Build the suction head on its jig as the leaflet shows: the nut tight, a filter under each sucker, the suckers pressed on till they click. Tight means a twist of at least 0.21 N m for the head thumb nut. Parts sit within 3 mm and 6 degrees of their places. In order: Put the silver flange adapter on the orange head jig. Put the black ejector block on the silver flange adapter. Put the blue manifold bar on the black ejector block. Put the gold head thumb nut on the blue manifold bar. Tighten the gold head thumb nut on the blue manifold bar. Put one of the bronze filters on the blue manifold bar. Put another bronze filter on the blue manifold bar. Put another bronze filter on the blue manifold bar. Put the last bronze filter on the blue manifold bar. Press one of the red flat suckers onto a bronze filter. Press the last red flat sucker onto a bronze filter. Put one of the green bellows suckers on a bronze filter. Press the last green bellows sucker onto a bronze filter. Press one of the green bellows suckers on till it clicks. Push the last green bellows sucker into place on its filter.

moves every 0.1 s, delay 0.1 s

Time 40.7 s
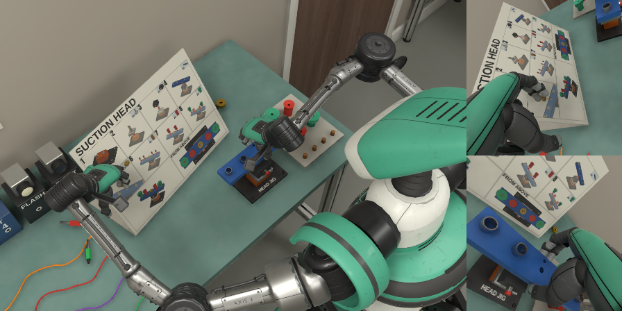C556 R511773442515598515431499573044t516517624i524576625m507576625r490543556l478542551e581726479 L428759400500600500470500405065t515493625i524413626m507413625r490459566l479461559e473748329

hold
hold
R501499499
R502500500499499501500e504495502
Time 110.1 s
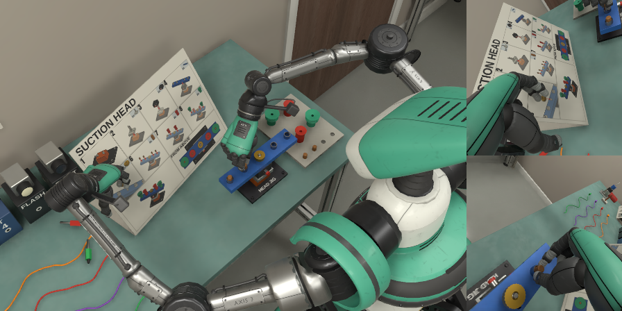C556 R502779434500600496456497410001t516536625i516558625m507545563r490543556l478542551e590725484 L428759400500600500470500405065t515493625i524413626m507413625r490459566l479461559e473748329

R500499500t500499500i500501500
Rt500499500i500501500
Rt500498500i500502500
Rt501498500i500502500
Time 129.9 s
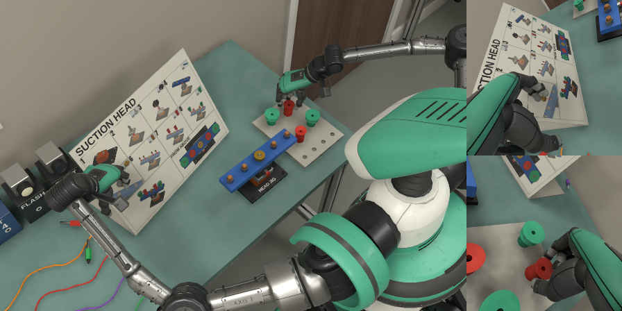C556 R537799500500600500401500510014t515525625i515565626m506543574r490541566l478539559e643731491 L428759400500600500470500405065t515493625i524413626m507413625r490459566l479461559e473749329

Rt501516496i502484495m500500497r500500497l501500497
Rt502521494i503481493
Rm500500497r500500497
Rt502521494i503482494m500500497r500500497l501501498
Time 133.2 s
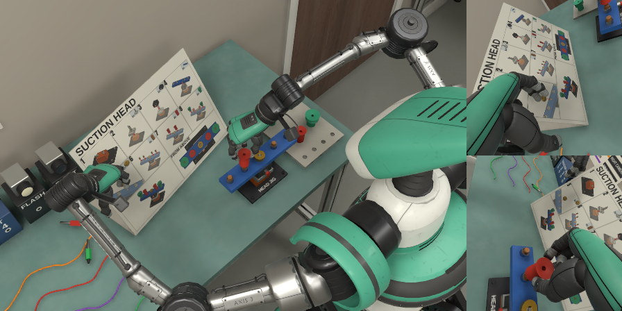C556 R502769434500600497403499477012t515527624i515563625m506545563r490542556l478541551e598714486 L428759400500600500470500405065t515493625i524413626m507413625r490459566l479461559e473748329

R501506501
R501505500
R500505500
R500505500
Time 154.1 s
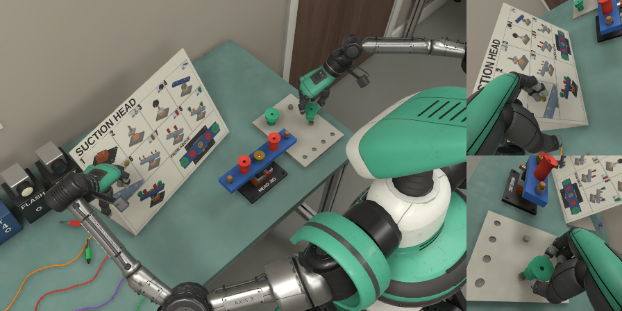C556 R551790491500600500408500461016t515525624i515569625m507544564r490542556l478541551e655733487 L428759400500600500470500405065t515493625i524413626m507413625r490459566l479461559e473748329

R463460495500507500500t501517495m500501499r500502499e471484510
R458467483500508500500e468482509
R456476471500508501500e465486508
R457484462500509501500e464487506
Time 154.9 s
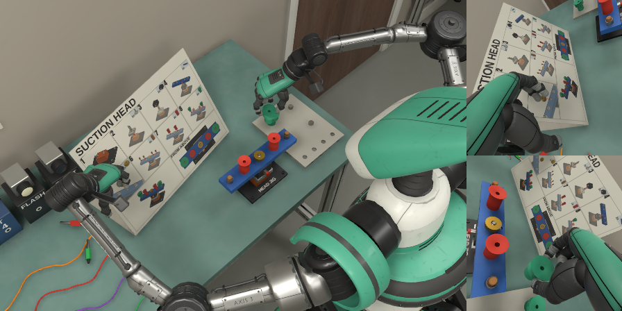C556 R515770467499600500401499485017t515525624i515569625m506545563r490543556l478541551e622720492 L428759400500600500470500405065t515493625i524413626m507413625r490459566l479461559e473748329

R460494456500509501500e452483490
R459493456499509501500
R460493456499509501500
R463494455500509501500
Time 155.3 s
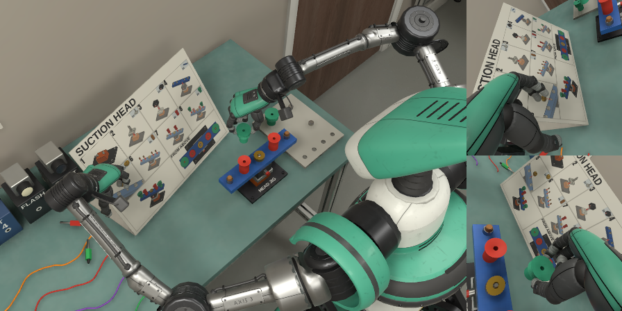C556 R498767449499600499400499498017t515525624i515569625m506545563r490543556l478541551e600713487 L428759400500600500470500405065t515493625i524413626m507413625r490459566l479461559e473748329

R467493454500508502500e454488474
R480495457500507501500e467487477
R498497462500505501500e482488484
R510502471500504501500
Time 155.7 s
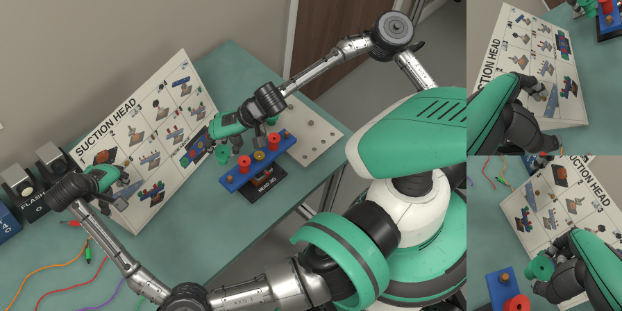C556 R489765433498600500400498508017t515525624i515569625m506545563r490543556l478541551e587709479 L428759399500600500470500405065t515493625i524413626m507413625r490459566l479461559e473748329

R513507482
R509509492500501500500
R504505497500501500500
hold
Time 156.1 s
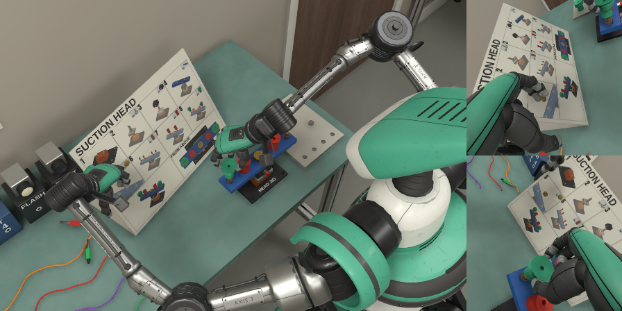C556 R493768426497600500401497511017t515525624i515569625m506545563r490543556l478541551e585708477 L428759400500600500470500405065t515493625i524413626m507413625r490459566l479461559e473748329

hold
hold
R501501501
R500503502
R500505501
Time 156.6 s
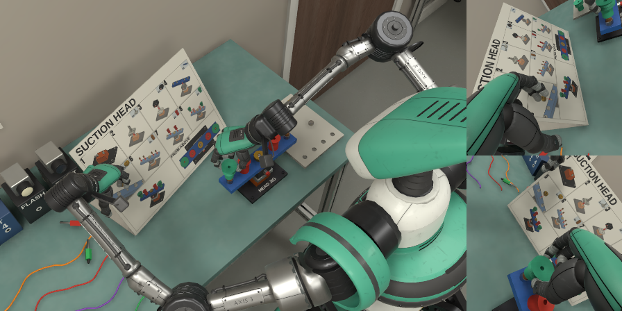C556 R493768426497600500401497511017t515525624i515569625m506545563r490543556l478541551e585708477 L428759400500600500470500405065t515493625i524413626m507413625r490459566l479461559e473748329

R500506501500500499500
R501506500
R500505500
R500505499t500517496
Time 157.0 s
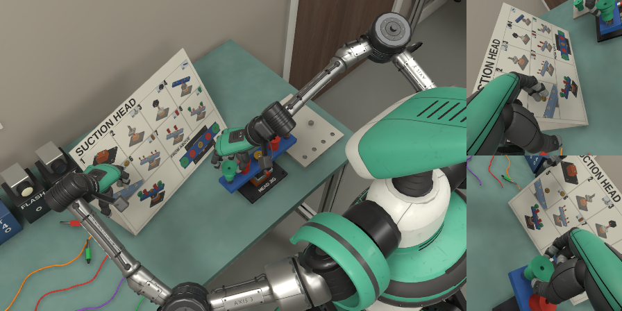C556 R493771426498600500401498511017t515525624i515569625m506545563r490543556l478541551e585709477 L428759400500600500470500405065t515493625i524413626m507413625r490459566l479461559e473748329

R500505500
R501505500
R500505500
R500506500
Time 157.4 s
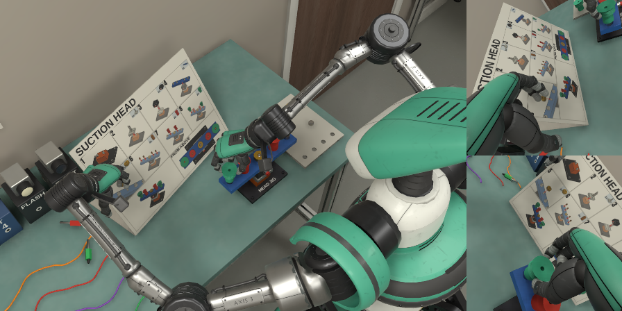C556 R493773426498600500401498511017t514525624i515569625m506545563r490543556l478541551e584710477 L428759400500600500470500405065t515493625i524413626m507413625r490459566l479461559e473748329

R500499500
hold
hold
hold
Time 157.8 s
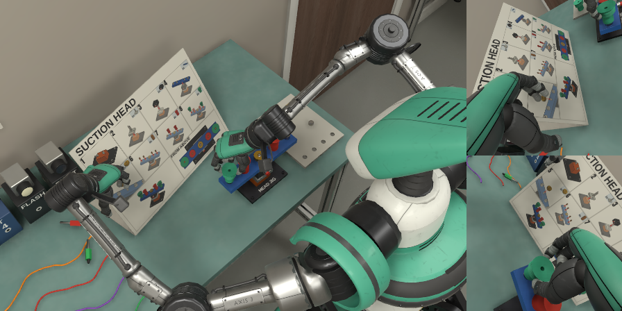C556 R493773426498600500401498511017t514525624i515569625m506545563r490543556l478541551e584710477 L428759400500600500470500405065t515493625i524413626m507413625r490459566l479461559e473748329

hold
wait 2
R500502499
R500504499499500501500
R501506499
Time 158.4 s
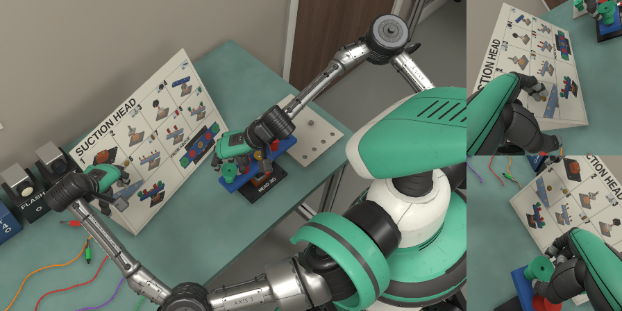C556 R493774426497600499401497511017t514525624i515569625m506545563r490543556l478541551e584711478 L428759400500600500470500405065t515493625i524413626m507413625r490459566l479461559e473748329

R501506500
R500498501
hold
Rt502519495
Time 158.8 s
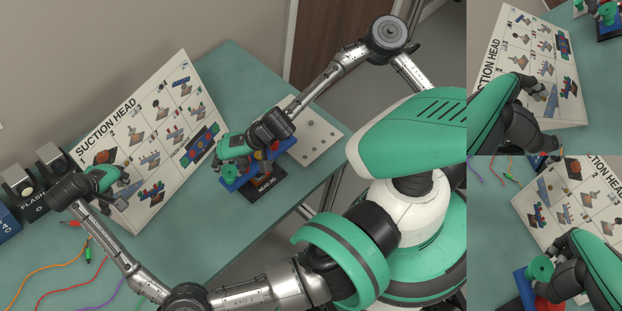C556 R493774426497600499401497511018t514524624i515569625m506545563r490543556l478541551e584711478 L428759400500600500470500405065t515493625i524413626m507413625r490459566l479461559e473748329

hold
hold
hold
R501500500501500500500
R501502499
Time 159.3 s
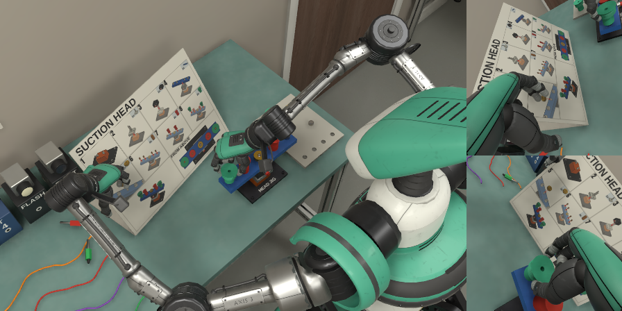C556 R493774426497600499401497511020t514523624i515570625m506545563r490543556l478541551e585711478 L428759400500600500470500405065t515493625i524413626m507413625r490459566l479461559e473748329

R501503499
R500504500
R500503500
hold
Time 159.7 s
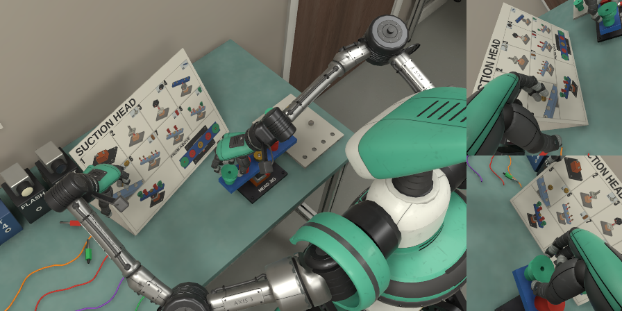C556 R493775426497600500401497511020t514523624i515571625m506545563r490543556l478541551e584712478 L428759400500600500470500405065t515493625i524413626m507413625r490459566l479461559e473748329

hold
Rt501510498i501490498
R500500500t500499500i500499500
Ri500501500
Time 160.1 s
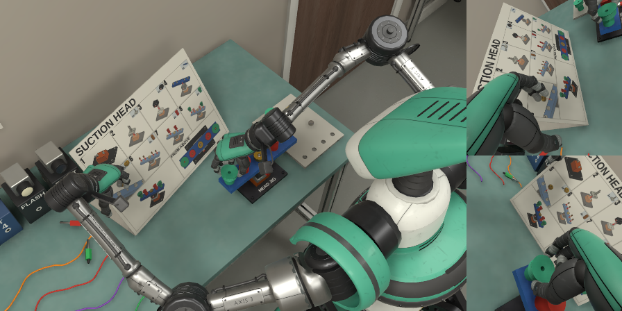C556 R493775426497600500401497511021t514522624i514571625m506545563r490543556l478541551e584712478 L428759400500600500470500405065t515493625i524413626m507413625r490459566l479461559e473748329

Rt500499500i500501500
Rt500498500i500502500
Rt500498500i500502500
Rt500497500i500502500m500499502r500499502l500499502
R501499500t501493500i501507500m500499505r500498504
R501497500t501488500i501512500m500500506r500499503l501498505
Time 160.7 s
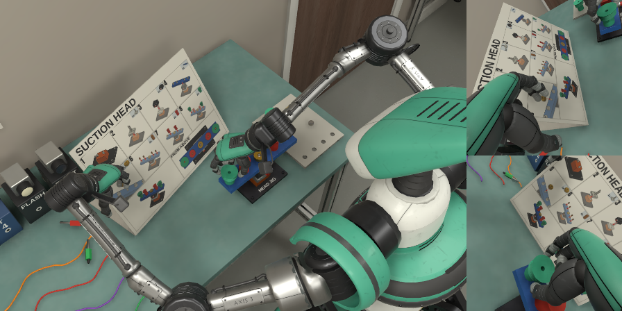C556 R493775426497600500401497511029t514517624i515577625m506544565r490542558l478540553e584712478 L428759400500600500470500405065t515493625i524413626m507413625r490459566l479461559e473748329

R500488500i501509500m500500506r500499506l500499504
R501479502t500495500i500505500m500500506r500499505l500500502
R507476515500498500500r500500503l500500502
R515479530500496499500m500500503r500500502e529494515
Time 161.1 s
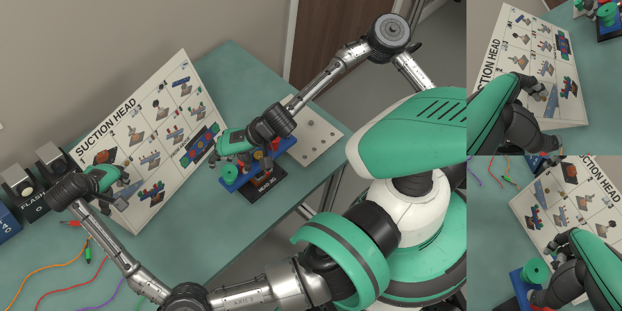C556 R494768428497600500401497510043t515507624i515586625m506544573r490541563l478539557e587710479 L428759399500600500470501405065t515493625i524413626m507413625r490459566l479461559e473748329

R521483543500493499500r500500502e539499520
R524487550501490499500l501500502e545505522
R525491553500489499500r500499501
R525493553500488499500
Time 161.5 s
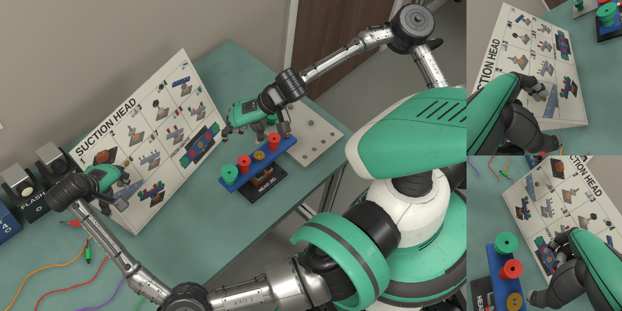C556 R503762448498600500400498497043t515507624i515586625m506544574r490541565l479539559e605711488 L428759400500600501470501405065t515493625i524413626m507413625r490459566l479461559e473748329

R526499552500488499500
R525502552500488499500
R525509552500487499500e532519507
R524516551501487499500e525516504
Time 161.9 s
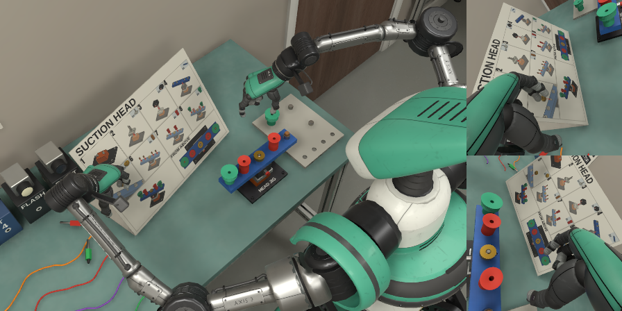C556 R514763470499600499402499480043t515507624i515586625m506544574r490540566l479539559e621720492 L428759400500600500470500405065t515493625i524413626m507413625r490459566l479461559e473748329

R522525546501488499500
R518532539501490499500
R514535529501492499500
R509533521500493500500
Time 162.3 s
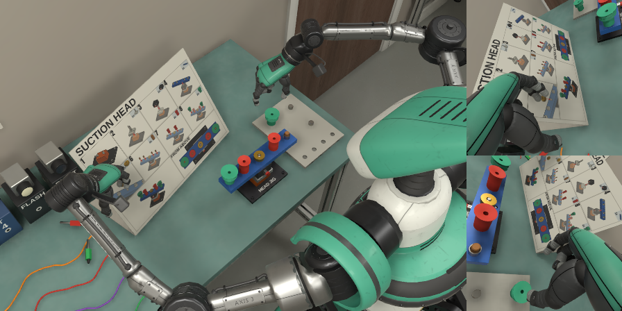C556 R522776487500600500406500465043t515507624i515586625m506544574r490540566l479539559e628728493 L428759400500600500470500405065t515493625i524413626m507413625r490459566l479461559e474748329

R505528512500495500500
R503521506501497500500
R502512502
hold
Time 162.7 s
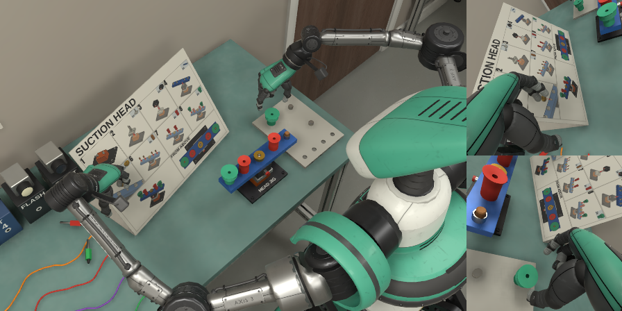C556 R524785491500600501408500460043t515507624i515586625m506544574r490540566l479539559e628732494 L428759400500600500470500405065t515493625i524413626m507413625r490459566l479461559e474748329

hold
hold
hold
R499508501t500501500i500498500
R499517501499500500500t500504500i500495500e497504501
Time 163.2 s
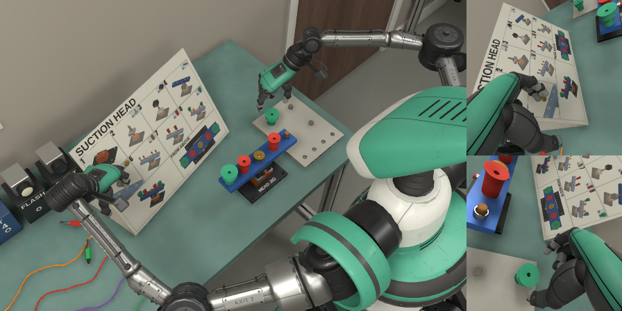C556 R524787491500600501408500461042t515508624i515586625m506544574r490540566l479539559e628733494 L428759400500600500470500405065t515493625i524413626m507413625r490459566l479461559e474748329

R499523501i500495500e496506501
R500524501t500504500i500495500e498508500
R500519500t500504500i500495500
R501515499500499500500i500495500
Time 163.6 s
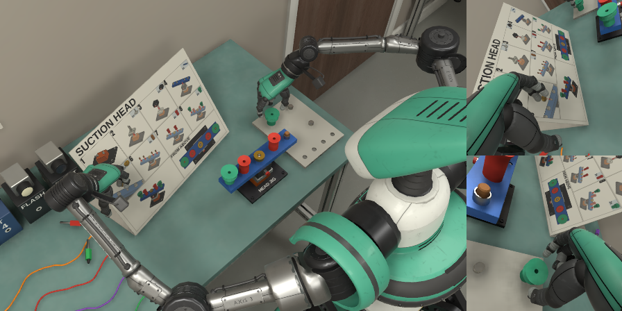C556 R523795491500600500408500460035t515512624i515580625m506544574r490540566l479539559e627735494 L428759400500600500470500405065t515493625i524413626m507413625r490459566l479461559e473748329

R500508499t500503500i500495500
Rt500504500i500495500
R500500500t500504500i500495500
Rt501504500i500495500
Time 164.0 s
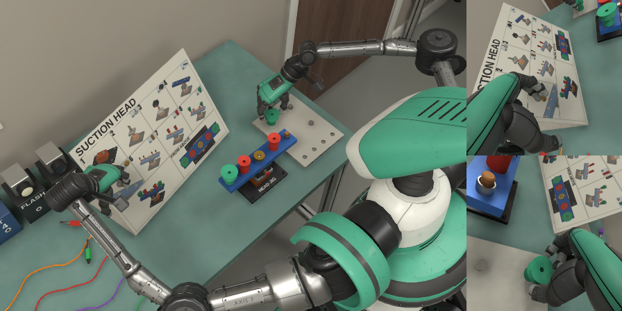C556 R523798491500600500408500460026t515517624i515573625m506544574r490540566l479539559e627737494 L428759400500600500470500405065t515493625i524413626m507413625r490459566l479461559e473748329

Rt500504500i500495500
Rt500505500i500495500
Rt500503499i500496499
Rt501510498i501489497m500500498r500501498l500500499
Rt501518496i502482495m500500497r500500497l500500497
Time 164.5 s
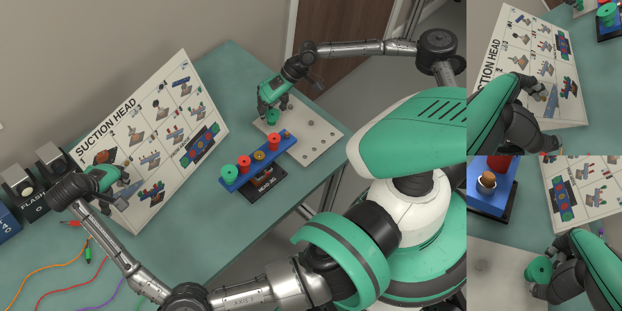C556 R523798491500600500408500460023t515519624i515570625m507544574r490540566l479539559e627737494 L428759400500600500470500405065t515493625i524413626m507413625r490459566l479461559e473748329

Rt502520496i503481495m500500497r500500497
Rt502521496i503481495m500500497r500500497l501501497
Rm500500497r500500497
Rm500500497r500500497l501501498
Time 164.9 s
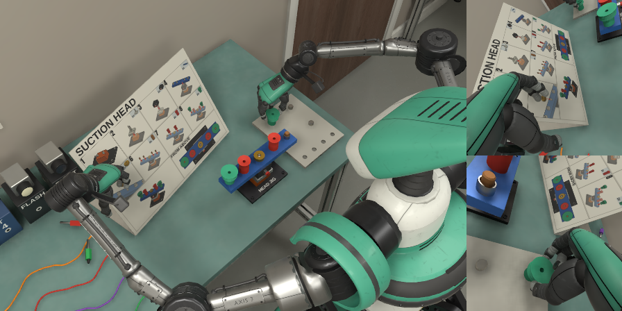C556 R524798491500600500408500460019t515522624i516567625m507544571r490540562l479540556e627737494 L428759400500600500470500405065t515493625i524413626m507413625r490459566l479461559e473748329

Rm500500497r500500497l500500498 Lt516493501i500491499m500496501r500501501
Lt544469494i501471492m500483500r500502514l500501504
Rt501518495i502482494m500500497r500501498l500500498 Lt554444477i502457482m499461495r496477546l497492529
Lt535429460i502463480m498446481r493425547l487457544
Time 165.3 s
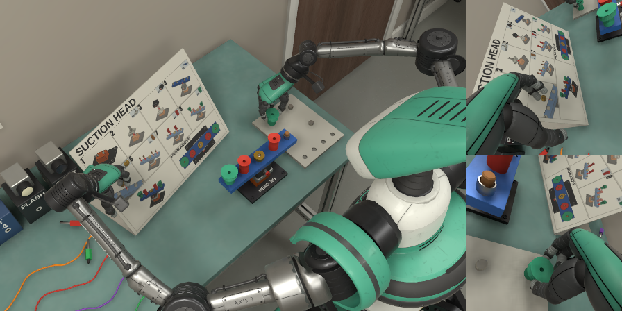C556 R524798491500600500408500460018t515523624i516567625m507544567r490540559l479540553e627737494 L428759400500600500470500405063t548475623i525392621m507401626r490462577l479462563e473748329

Rm500500497r499501498l500501498 Lt497433457i501474480m498455477r493397510l478427525
Lt484459472m499480487l484431497
Lt486483490i500495495m499495495r500476487l495468489
Rm500501499r500502499 Lt498500501i497510510m499505505r500499499l500491493
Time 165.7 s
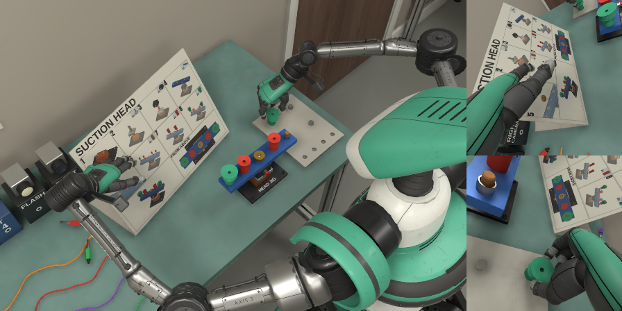C556 R524798491500600500408500460018t515523624i515567625m507544563r490541556l478541551e627737494 L428759400500600500470500405031t562400576i526358599m505350606r483360602l459388595e473748329

Lt496512509i491539526m499540519r501523514l501505503
Lt488526512i490571527m500588505r504572510l507538511
Lt477538507i495577512m502592466r507592474l515570492
Lt468543497i500550501m503556450r505565452l515563464
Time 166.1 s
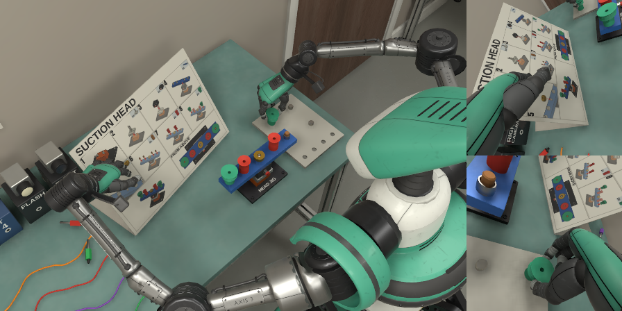C556 R524798491500600500408500460018t515523624i515567625m507545562r490543556l478541551e627737494 L428759400500600500470500405000t550417588i516414628m504423621r486417619l462414604e473748329

Lt477531494r503522456l519528458
Lt487515494i500505499
Lt495503496m500501497l500500493
R500498500 L502499501t497503498l500500498
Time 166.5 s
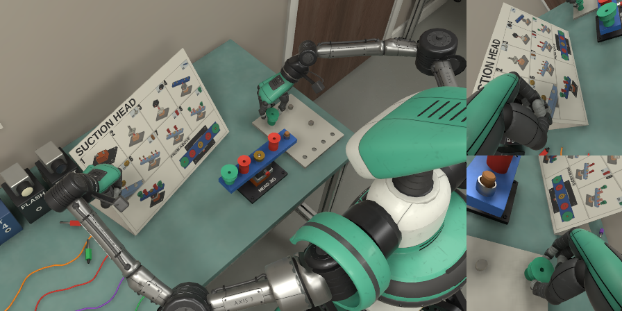C556 R524798491500600500408500460018t515523624i515567625m507545562r490543556l478541551e627737494 L428759400500600500470500405000t524453582i516448626m506456576r490459567l478461561e473748329

R500489500500499500500 L512499504500501500500t498502499i500503499
R500477499500496500500 L524500509i501504499
R501465497500488500500 L537500514500502500500
R502459493500480500500 L547500518500504500500
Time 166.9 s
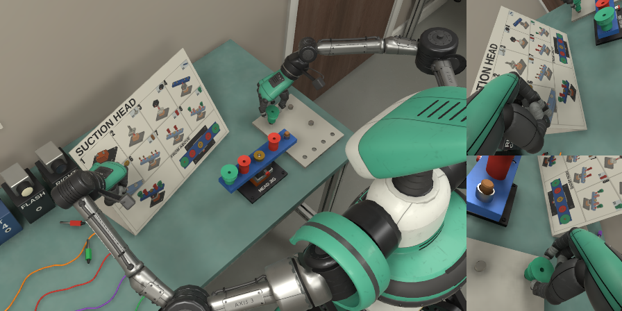C556 R523792491500600500410500456018t515523624i515567625m507545562r490543556l478541551e626735494 L435759402500600500469500405000t521455581i517451625m506457575r490459566l478461560e475750326

R503459488500475499500e486488500 L554500521500505500500
R504463483500472499500e482487500 L557500523500505499500
R506469477500471499500e483490499 L558500523500505499500
R507475472500471499500e483494499 L558500523500505499500
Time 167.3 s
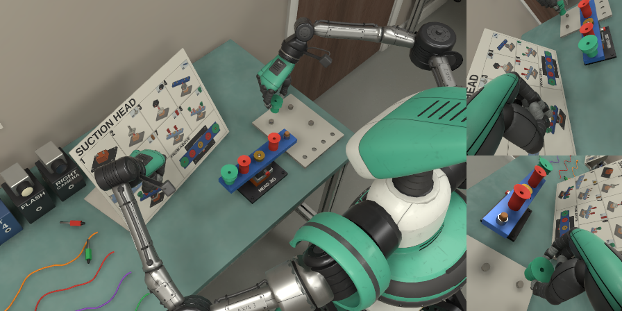C556 R525776485501600500432501426018t515523624i515567625m507545562r490543556l478541551e620730494 L457759411499600500463500407000t521455581i518452625m506457575r490459566l478461560e476752325

R508480467500472499500e484494498 L557501522501505499500
R509486464500472499500e484496498 L555503521500505499500
R508489464500474499500e485496498 L549503519500504499500
R508493466500478499500e486498498 L541507516500503499500e499508513
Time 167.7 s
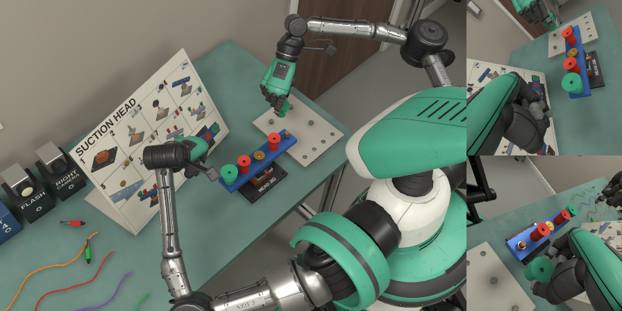C556 R528768471501600501467502405018t515523624i515567625m507545562r490543556l478541551e614728493 L481760420500600499456499410000t521455581i518452625m506457575r490459566l478461560e475756330

R506497473500484499500e490499498 L528510511501502500500
R504500480499490499500 L517510507
R503503489499495499500 L509508503
L503503501
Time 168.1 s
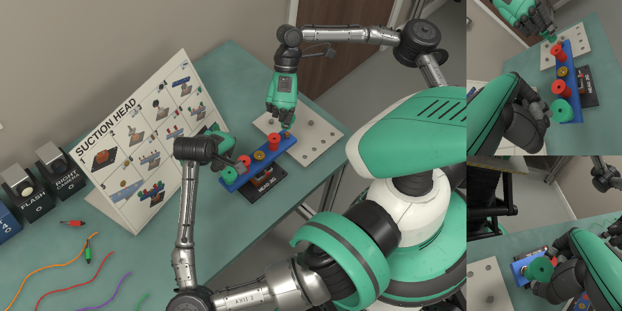C556 R531767461502600501488501401019t515522624i515567625m507545562r490543556l478541551e611728492 L492764424499600500454500411000t521455581i518452625m506457575r490459566l478461560e476758332

hold
hold
R500500500t500519495l500501500
R501502499 L501501501
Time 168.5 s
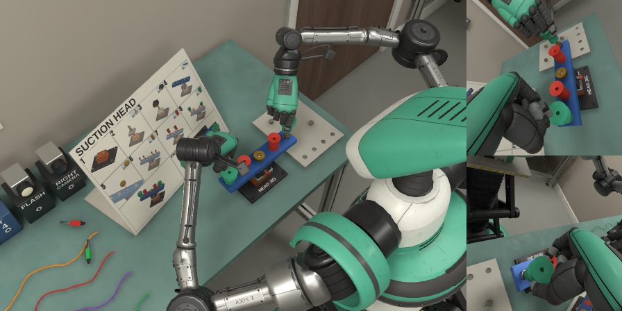C556 R531767460502600501489501401020t515521624i515568625m507545562r490543556l478541551e611728492 L492764424500600500454500411000t521455581i518452625m506457575r490459566l478461560e476758332

R502504498 L503502502
R502505499 L504503503499501499500
R501505500 L503504503
R500505500 L501505502500500500500
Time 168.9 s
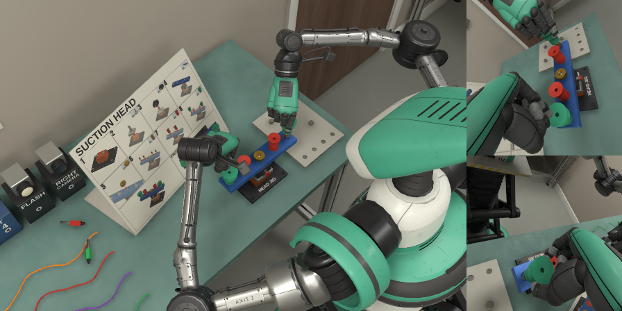C556 R531769460502600501489501401021t514520624i515568625m507545562r490543556l478542551e611729492 L493765425500600499454500411000t521455581i518452625m506457575r490459566l478461560e476759333

R499505499 L500506500
R500505499 L500505499
R500505500 L501505499
R500505500 L501505500
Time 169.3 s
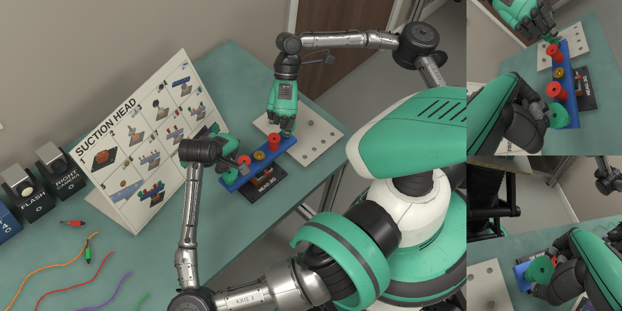C556 R531771460502600501488501401021t514520624i515568625m507545562r490543556l478542551e611730493 L493768426500600500454500411000t521455581i518452625m506457575r490459566l478461560e476759332

R500505500 L500506500
R500506500 L500504500
R500506500
R500504500 L500500500
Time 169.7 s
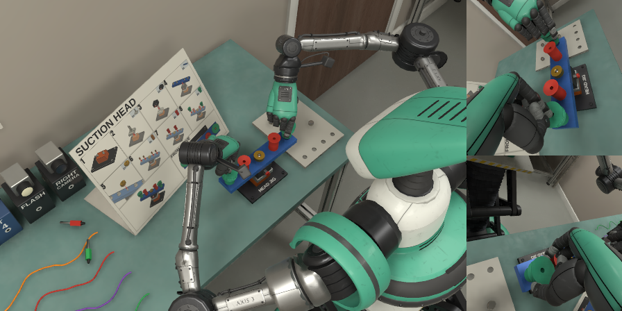C556 R531774460502600501488501401021t514520624i515568625m507545562r490543556l478542551e611732493 L493770426500600500454500411000t521455581i518452625m506457575r490459566l478461560e477760331

hold
hold
hold
R500501500t503530491i505472490 L500501500
R500502500t504535489i506467487 L500503500
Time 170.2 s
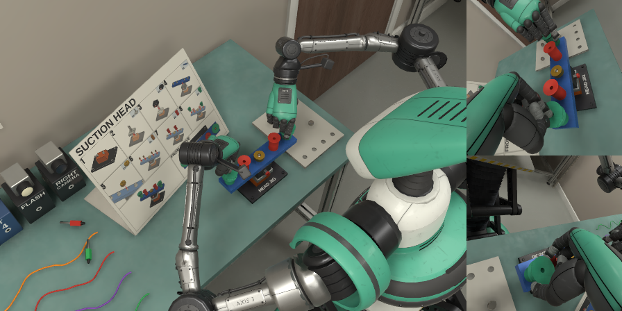C556 R531775460502600501488501401021t514520624i515568625m507545562r490543556l478542551e611732493 L493770426500600500454500411000t521455581i518452625m506457575r490459566l478461560e477760331

R500503500t504536488i506466486 L500504500
R500504500 L500504499
R500505500 L500506499i499499500
R500506501 L500507500
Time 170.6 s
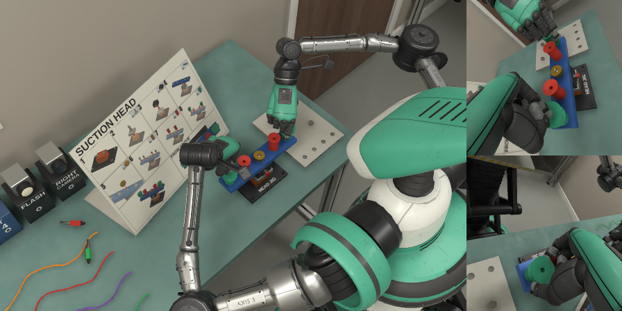C556 R531775460502600501488501401021t514521624i515568625m507545562r490543556l478542551e612732493 L493771426500600501454500411000t521456580i517454624m506457575r490459566l478461560e477760331

R500508501500500500500 L499508500i499498501
R500509501 L499509500
hold
Li499495502
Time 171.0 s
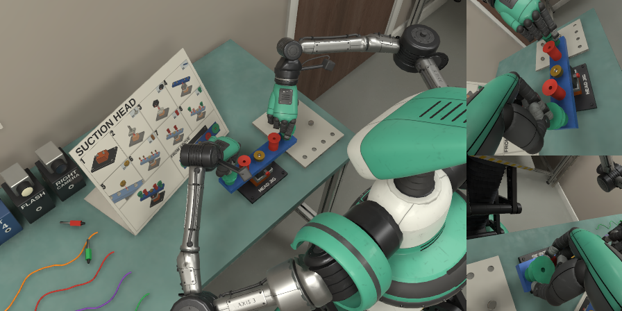C556 R531776460501600501488501401020t514521624i515568625m507545562r490543556l478542551e612732493 L493771426500600501454501411000t521456580i518456623m506457575r490459566l478461560e477760331

Li499493502
Li498492503
Rt505537487i506465485 L499508500i499494502
R499509501t505538486 L499509500i499494502
